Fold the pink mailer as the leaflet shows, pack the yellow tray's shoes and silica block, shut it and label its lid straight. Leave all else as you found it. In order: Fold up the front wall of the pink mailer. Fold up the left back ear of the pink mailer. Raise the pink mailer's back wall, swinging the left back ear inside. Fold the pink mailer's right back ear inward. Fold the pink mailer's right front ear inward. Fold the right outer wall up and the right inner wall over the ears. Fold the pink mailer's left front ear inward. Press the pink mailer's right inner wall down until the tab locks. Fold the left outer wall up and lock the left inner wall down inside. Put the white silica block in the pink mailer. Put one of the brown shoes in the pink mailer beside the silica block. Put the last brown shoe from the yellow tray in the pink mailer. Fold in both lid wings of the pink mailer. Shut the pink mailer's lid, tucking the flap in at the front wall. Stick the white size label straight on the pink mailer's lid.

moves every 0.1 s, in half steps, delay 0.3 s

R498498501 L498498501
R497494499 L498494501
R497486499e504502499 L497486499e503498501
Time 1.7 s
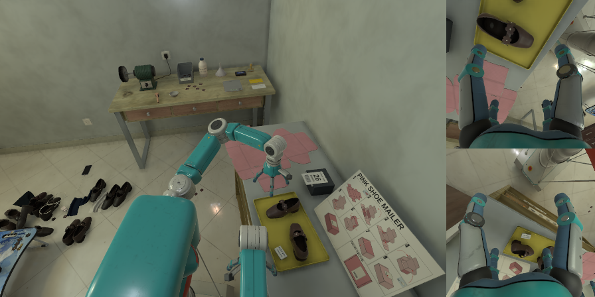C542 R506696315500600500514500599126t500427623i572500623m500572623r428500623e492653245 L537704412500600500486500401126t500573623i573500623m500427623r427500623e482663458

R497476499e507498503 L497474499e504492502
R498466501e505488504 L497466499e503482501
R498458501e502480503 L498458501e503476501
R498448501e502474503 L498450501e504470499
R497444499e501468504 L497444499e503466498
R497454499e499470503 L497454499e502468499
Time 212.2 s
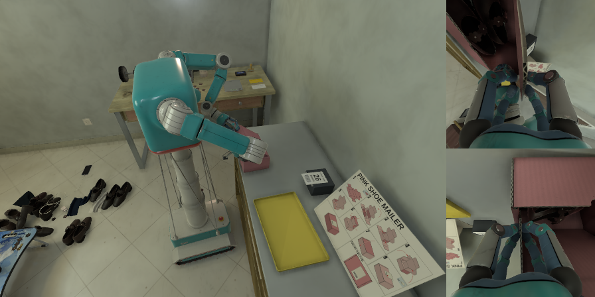C542 R518725475566574513538451579003t500492622i508500622m500508622r492500623e516654413 L502699503577548458561464571026t500520623i519500622m500480622r481500622e485631579

Rt500499500i501500500m500501500r499500500 Li495500500m500505500
Rt500498500i502500500m500502500r498500500 Lt500494500i495500500m500505500r505500500
Rt500497500i503500500m500503500r497500500 Lt500495500i495500500m500505500r505500500
Rt500496500i504500500m500504500r496500500 Lt500495500i495500500m500505500r505500500
Rt500490500i511500500m500511500r489500500 Lt500495500i495500500m500505500r505500500
Rt500485500i513500500m500514500r484500500 Lt500495500i495500500m500505500r505500500
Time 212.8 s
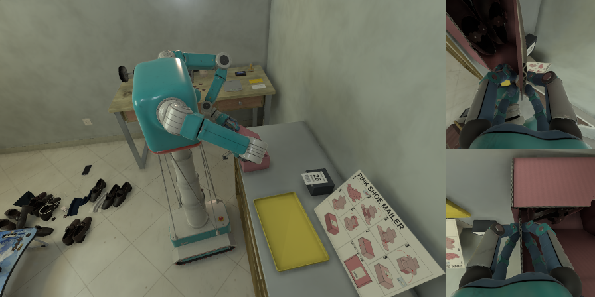C542 R518725475566574513538451579006t500490623i510500623m500510623r490500623e516654413 L501699503577548458561464571019t500515623i517500623m500483623r484500623e485631579

Rt500489500m500511500r488500500 Lt500495500i494500500m500505500r505500500
Rt500495501i506500501m500506501r493500501 Lt500500499i494500500m500506500r506500500
Rr499500501 Li498500499m500506499r504500499
Rt500501500 Li500500499m500504499r501500499
Lt500487494i484500490m500514491r516500490
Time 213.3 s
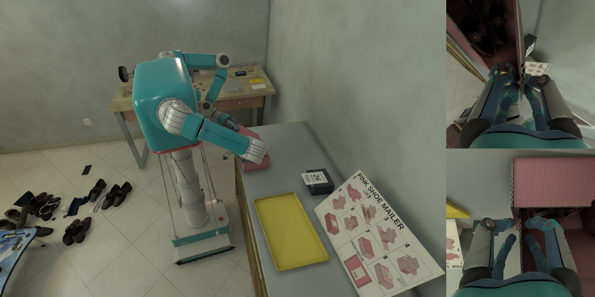C542 R518725476566574513538451579034t500476623i523500623m500523623r476500623e516654413 L502699503577548458561464571007t500510624i510500624m500490624r490500624e485631579

Lt500475484i467500474m500530474r532500473
Rt500499500i501500500m500501500r499500500 Lt500467473i458500456m500540455r542500455
R486488497t500490500i510500500m500510500r490500500 Lt500469473i459500455m500539455r541500455
R470476494t500482500i518500500m500518500r482500500 Lr540500456
R456466488
R448460484
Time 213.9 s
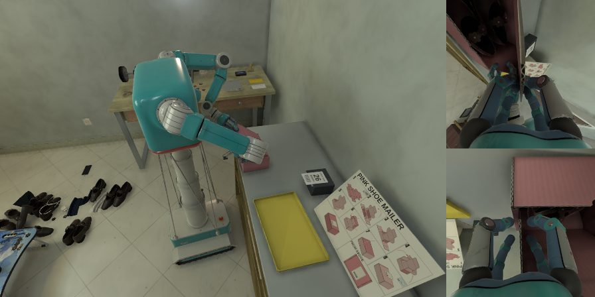C542 R518725475566574513538452579034t500476623i524500623m500524623r476500624e516654413 L502699503577548458561465571000t500507622i507500622m500493622r492500622e485631579

R463468462495494503500e506484479
R490482435488482508500e515454450
R516492415482474509500e517430424
R526498409481472510500e512418413
R536496428481470510500
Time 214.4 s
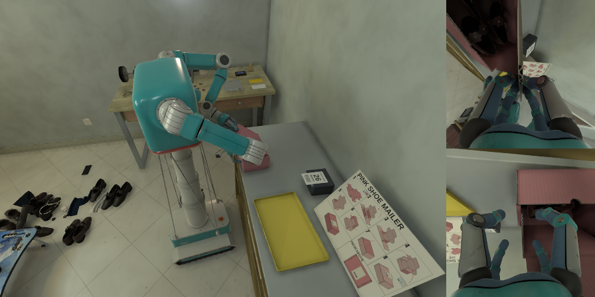C542 R508718469564575514536454581069t500459623i541500623m500541623r459500624e517650407 L501699503577548458561465571000t500507622i507500622m500493622r492500622e485631579

R549494455482468509500
R565492486484466508500
R576490510486466507500e514424507
R584488521486466504500e518426527
R584486526486466504500
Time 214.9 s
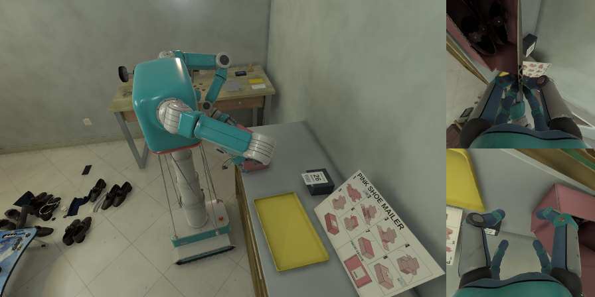C542 R518717451553583517515472595069t500459623i541500623m500541623r459500624e519628391 L501699503577548458561465571000t500507622i507500622m500493622r492500622e485631579

R583488527487466506500
R583488527487466506500 Lt500470473i460499455r540499457
R578490530486466504500 Li460499455r540499457
R571492539486464504500e511460574 Li460499455m500539456r540499457
R565496551488464503500e508480574 Li460499455r540499457
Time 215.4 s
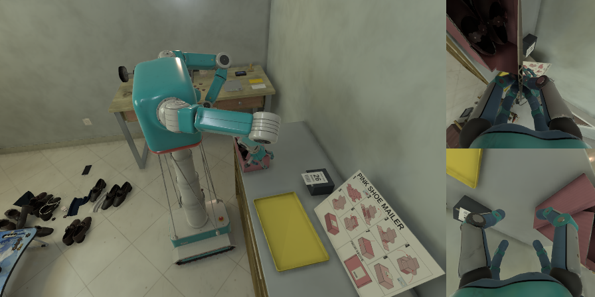C542 R541715457542588521485484598069t500459623i541500623m500541623r459500624e523611401 L502699503577548458561465571000t500507622i507500622m500493622r492500622e485631579

R560500561489464502500e506500570 Li460499455r540499457
R549506573493464500500e505520569 Li460499455r540498457
R540510586493462497500e503538565 Li460498455r540498457
R535514592493462497500e503562551 Li460498455r540498457
R529518591492462498500e497580543 Li460498455r539498457
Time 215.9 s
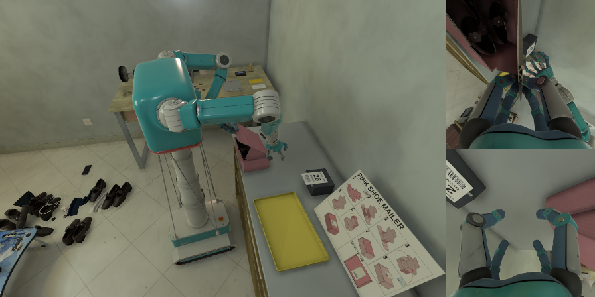C542 R559714470532592523455494589069t500459623i541500623m500541623r459500624e525608420 L502699503577548458561465571000t500507622i507500622m500493622r492500622e485631579

R517524587494464499500e490578547 Li460498455r539498457
R507532587496464498500e482578560 Li460498455r539498457
R490544583497466495500 Li460498455r539498457
R476554576497468495500 Li460498455r539498457
R472552562498474497500 Li460498454r539498457
